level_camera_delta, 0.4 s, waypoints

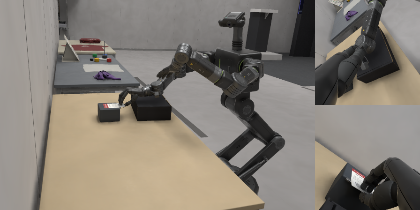R -171 509 1559, -62 76 -19, -73 -64 -22, 5, tips 15 35 124, 21 53 125, 4 56 125, -13 51 122, -28 52 109. L 97 360 1431, -2 100 6, 38 7 -92, 30, tips 56 -104 74, 27 -144 97, 4 -154 102, -17 -145 97, -39 -123 85. Base. Camera 594, 2 31 95, 100 -5 0

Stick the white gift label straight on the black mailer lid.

R499499500500500499495t501512497i500495498m500497499r500498499l501499500 L500500500500500500499t501500500i500500500m500500500r499501501l500500499 B500500500
